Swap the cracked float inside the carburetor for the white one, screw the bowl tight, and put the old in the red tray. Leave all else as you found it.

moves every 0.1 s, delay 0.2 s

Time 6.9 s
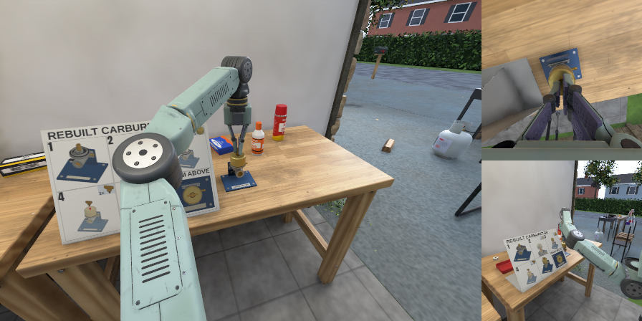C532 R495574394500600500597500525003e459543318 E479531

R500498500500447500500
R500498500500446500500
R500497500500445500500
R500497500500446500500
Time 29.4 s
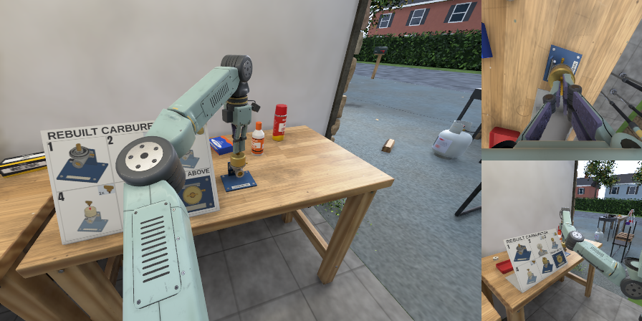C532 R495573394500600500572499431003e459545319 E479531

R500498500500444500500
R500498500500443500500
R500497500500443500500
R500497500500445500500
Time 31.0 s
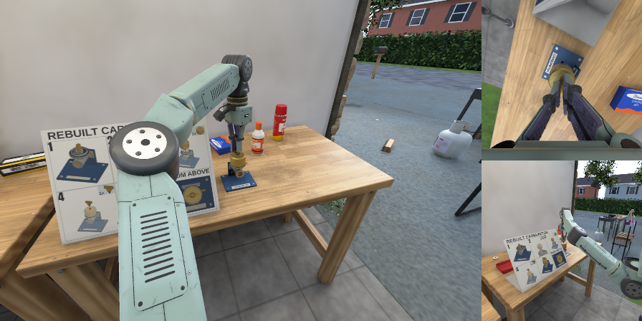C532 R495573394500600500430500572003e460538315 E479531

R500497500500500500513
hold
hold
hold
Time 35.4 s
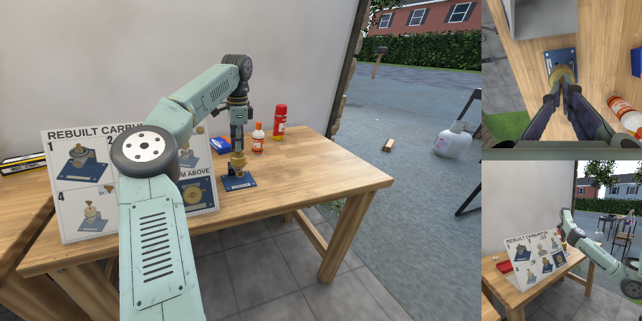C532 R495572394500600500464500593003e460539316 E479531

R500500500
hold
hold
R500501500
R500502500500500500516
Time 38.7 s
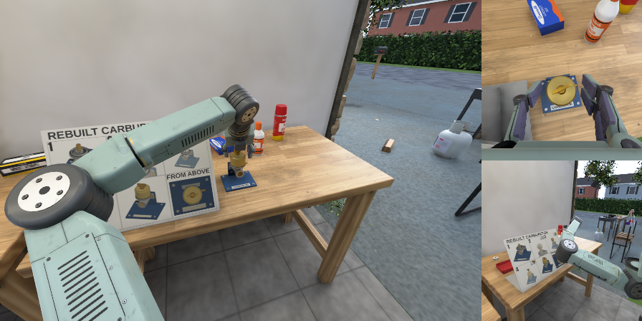C532 R495579394497579562600497509070e429550300 E479531

R500506499518507503500
R500505499516506503500
R500503499510503501500
R500501500504501500500
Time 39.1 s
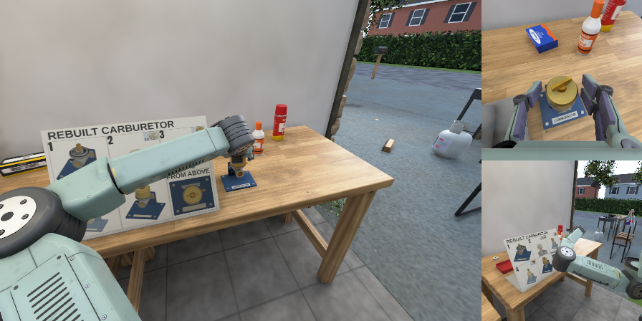C532 R495581394501560580600500498070e421556293 E479531

hold
R500501500500500500460
R500500500500500500460
R500500500500500500460
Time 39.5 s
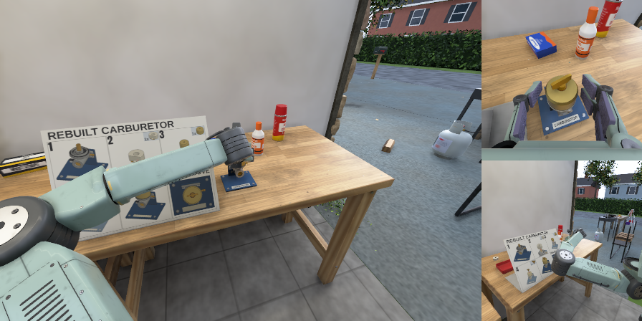C532 R495581394502557582600500498070e420557293 E479531

R500500500500500500460
R500500500500500500460
R500500500499500500490
R500500500499500500490
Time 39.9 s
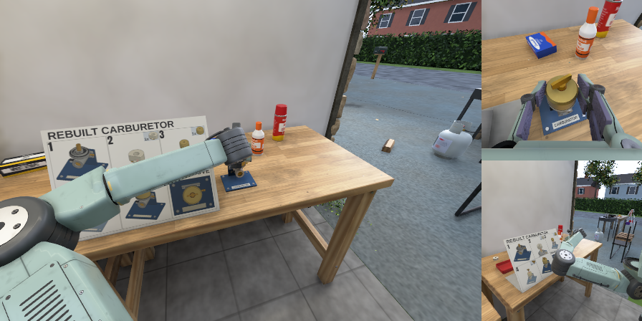C532 R495581394502557582600500498054e420557292 E479531

R500500500500500500490
hold
hold
hold
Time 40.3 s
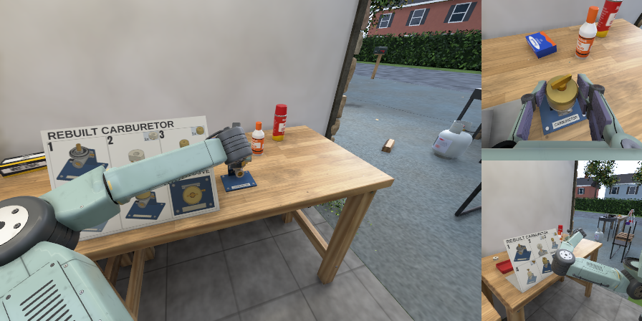C532 R495581394502557582600500498053e420557293 E479531

hold
R500494500
R500488500
R501483500
R503480500
R515481501500503500500
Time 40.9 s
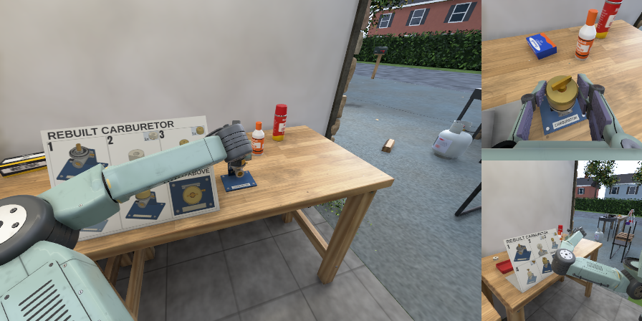C532 R495578394502557582600500498053e421555292 E479531

R530485502500505500500
R539502504500506500500
R542521504501507500500
R539534503501507500500
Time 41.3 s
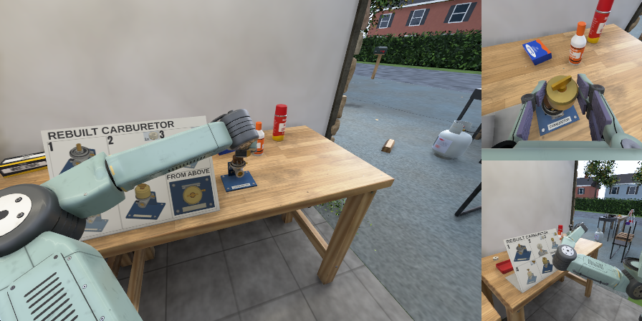C532 R504571394506557582600500493053e426552298 E479531

R535539502500507500500
R531542502500506500500
R528542502500506500500
R521535501500505500500e506518511
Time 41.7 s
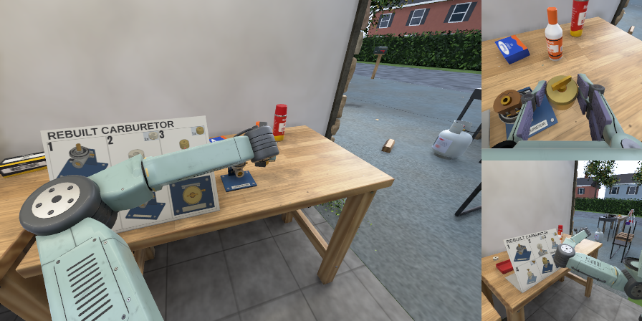C532 R520586396514557581599500483053e432560307 E479531

R514527500500503500500e504512507
R507518500500502500500
R503513500
R500506500
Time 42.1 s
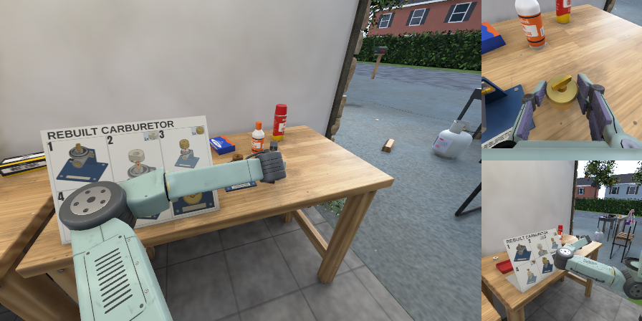C532 R529600396519557580597500477053e434566311 E479531

hold
hold
R499500500500500500512
hold
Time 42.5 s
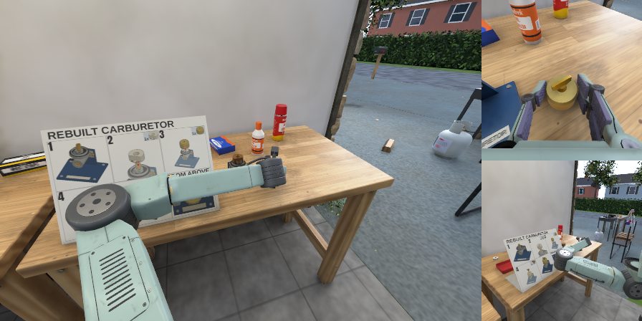C532 R529602396519557580597500476053e434567311 E479531

hold
hold
hold
hold
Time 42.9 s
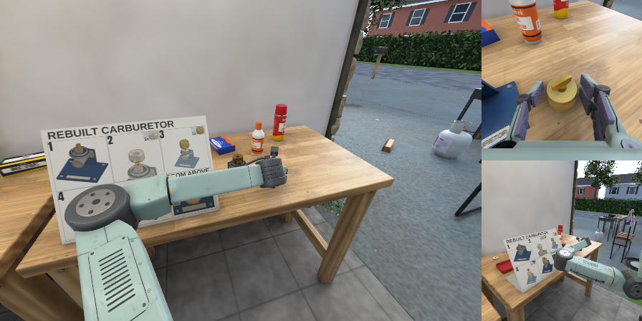C532 R529602396519557580597500476066e434567311 E479531

R499497495500499500500
R496492485500498500500
R491484475499496500500
R487476468499494500500
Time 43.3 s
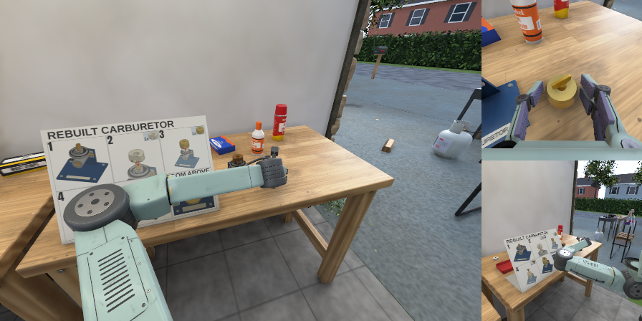C532 R528601393518557580598500478066e433566310 E479531

R480471467499493500500
R474469472499492500500
R467467484498492500486e485478475
R462469500498492500500
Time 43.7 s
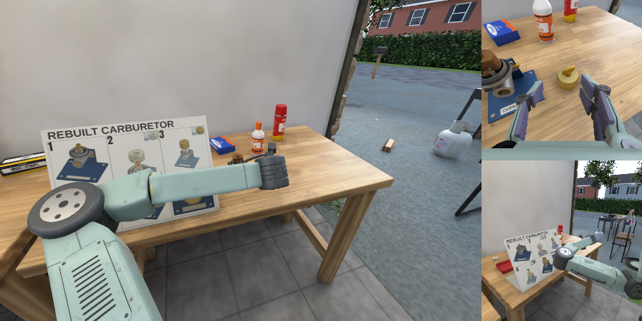C532 R520589380510558581599500487066e427558302 E479531

R458472513499492500500
R459478521499492501500
R465486524499493501500
R476498522499495500500
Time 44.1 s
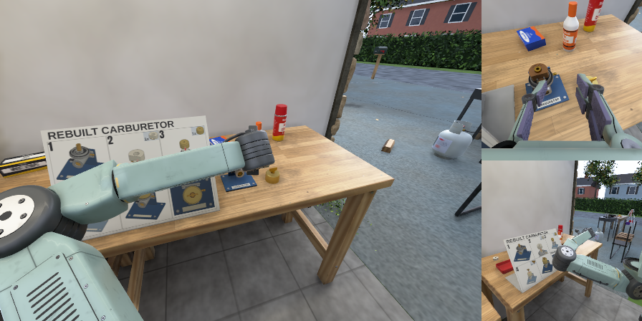C532 R502577384501559580600500499052e422553294 E479531

R486506518500497500500
R494509512
R499507506
R500503502
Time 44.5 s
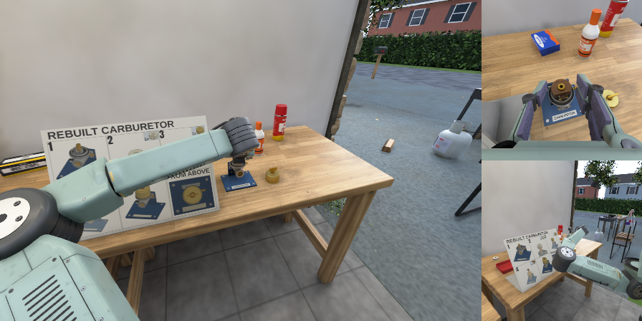C532 R495578392497560580600500504052e422555294 E479531

hold
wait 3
R500500500500500500460
R500500500500500500460
R500500500500500500460
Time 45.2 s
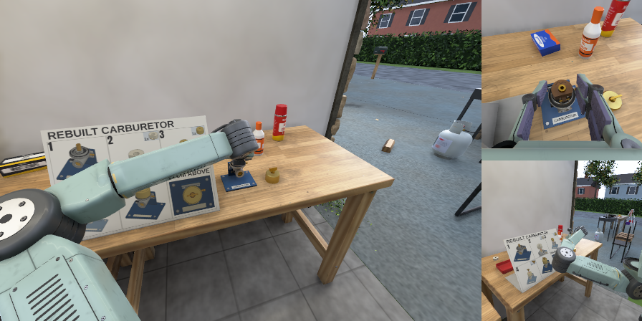C532 R495579392497560580600500504052e422555294 E479531

R500500500500500500460
R500500500500500500460
hold
hold
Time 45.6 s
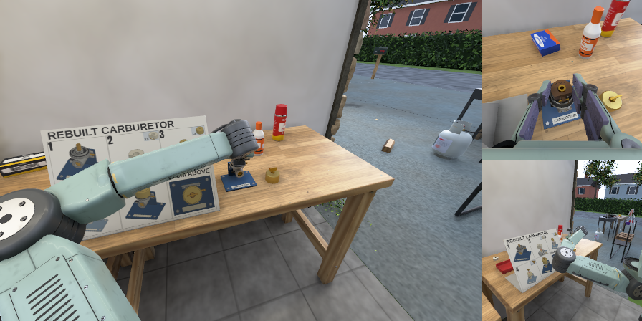C532 R495579392497560580600500504038e422555294 E479531

hold
R500497500
R500492500
R500487500
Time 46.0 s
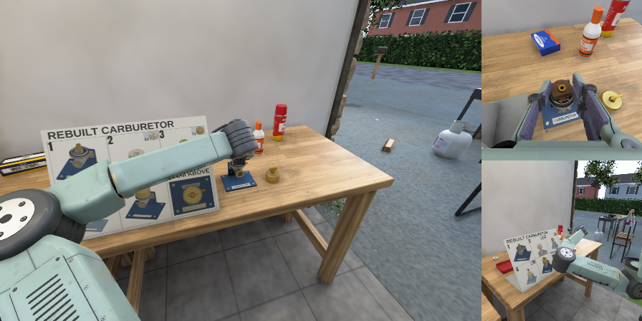C532 R495579392497560580600500504037e422555294 E479531

R501484500
R505484495500501500500
R513486486500503500500
R521497478500505500500
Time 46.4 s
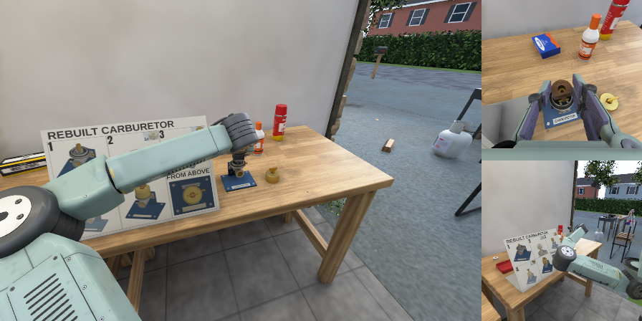C532 R496574392497560580600500504037e423552294 E479531

R524517475500507500500
R524531476500508500500
R521538478500507500500
R519541480499506500500
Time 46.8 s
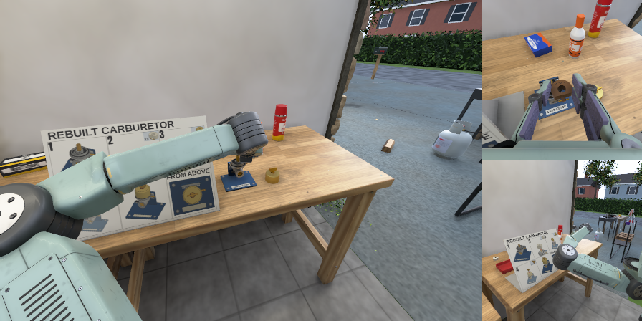C532 R504576383504560580600500495037e422554294 E479531

R517541483499506500500
R513536486500506500500
R509529490500504500500
R506521494499503499500e499509501
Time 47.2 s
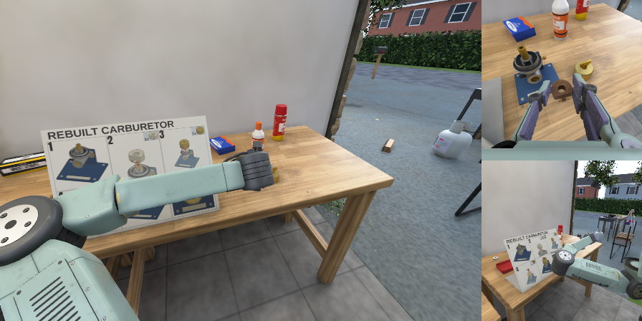C532 R512593374511560579599500486037e420562295 E479531

R503515497
R500510499
hold
R500501500
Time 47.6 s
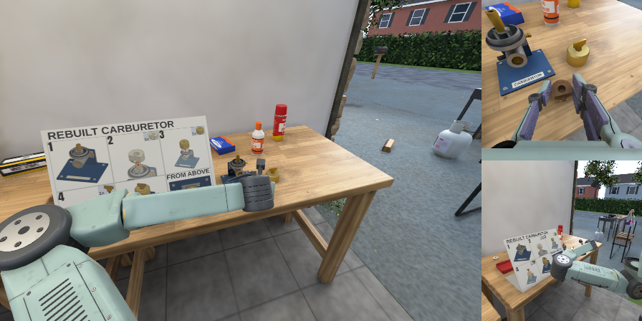C532 R514602372514560579598500482037e420566295 E479531

hold
hold
E509500
E532501
E561501
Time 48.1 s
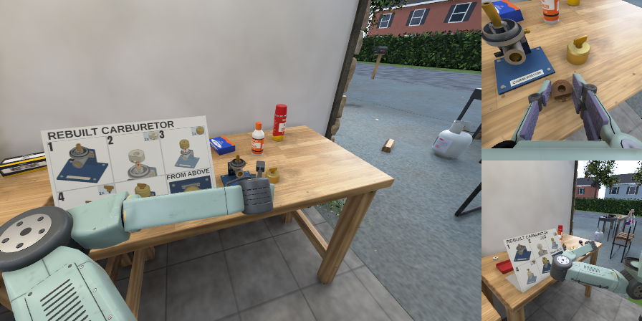C532 R515602372515560578598500482037e420566296 E480531

E583502
E584502
E564502
hold
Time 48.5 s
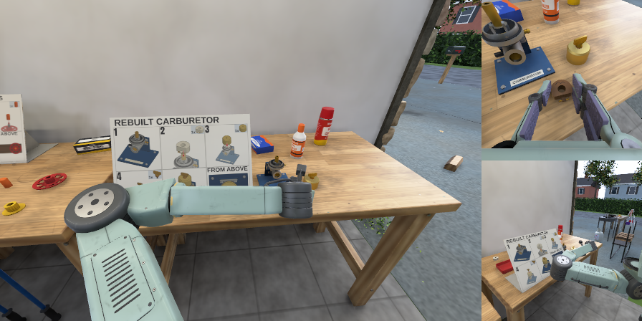C532 R557602361537560571589500454037e444566316 E497532

hold
hold
hold
hold
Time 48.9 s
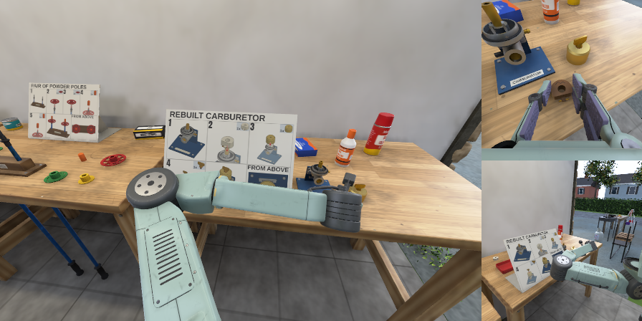C532 R574602352546560565582500443037e456566322 E504532

hold
R500500500501500500513
hold
hold
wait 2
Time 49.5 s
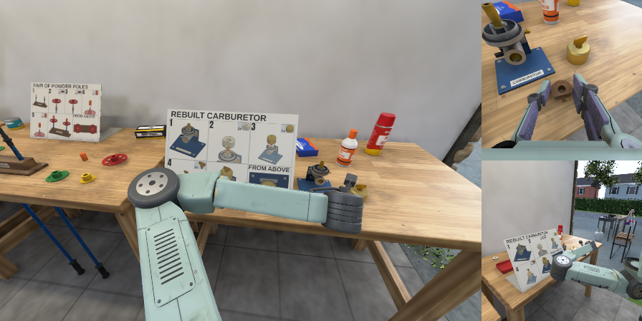C532 R574602352546560566582500443046e456566322 E504532

R499494498
R496485496500500500507
R493475494
R491468495
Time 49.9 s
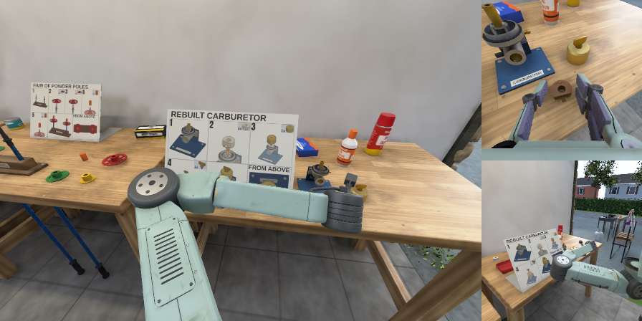C532 R573600351546560566582500443051e455564321 E504532

R487462498499499501500
R483458502498498501500
R481454506498498501500
R480452508498499502500
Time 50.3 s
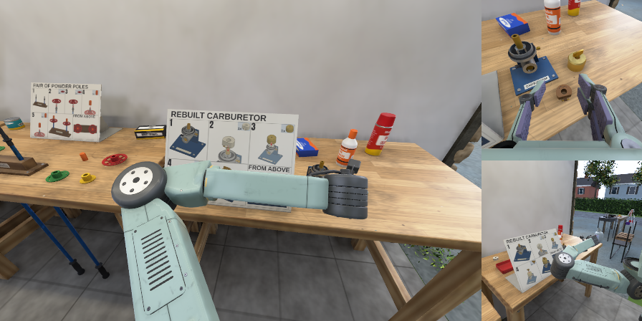C532 R568586350545561566583500444058e451557316 E504532

R480454509498499502500
R479453509498498501500
R479453509498498501500
R480455509498498502500
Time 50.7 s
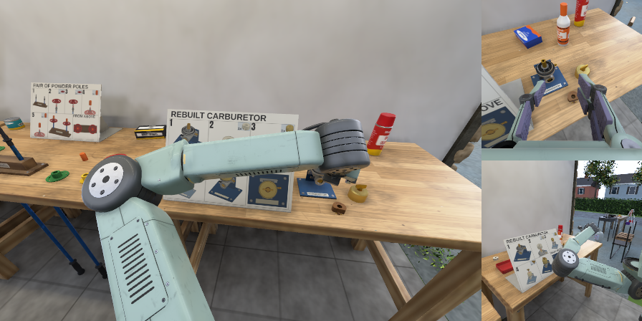C532 R560566353542564565584500445058e446550310 E504532

R483460508498498501500
R485466507499499501500
R490478504
R496491502500499500500
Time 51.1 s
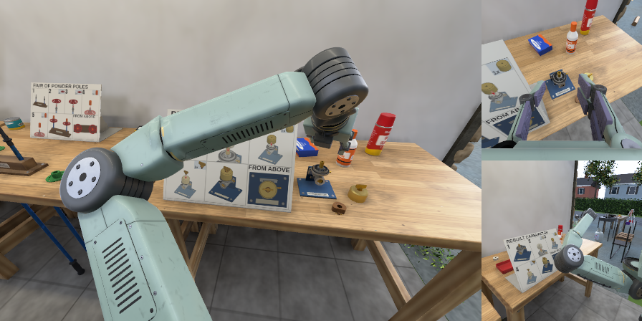C532 R552547357540566563585500447058e446544307 E504532

hold
hold
hold
R501498500
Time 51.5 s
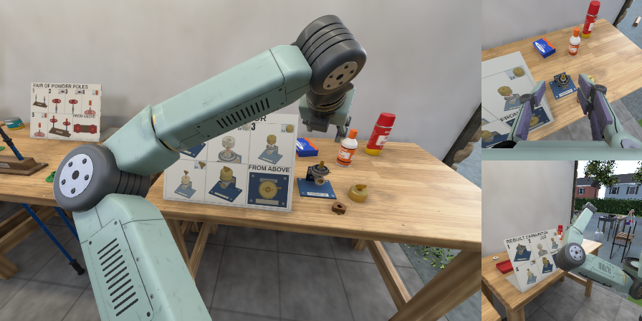C532 R550543357539567564585500448058e446543306 E504532

R500491500e500490500
R500482500e500481500
R500476499e500476500
R500475500e501476500
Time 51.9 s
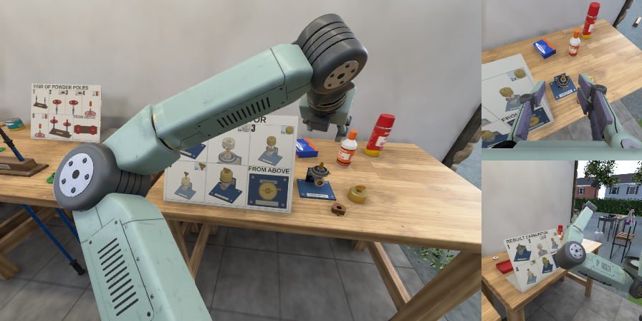C532 R550543357539567564585500448058e446543306 E504532

R500474500e501476500
R500478500e500478500
R500487500e499484500
hold
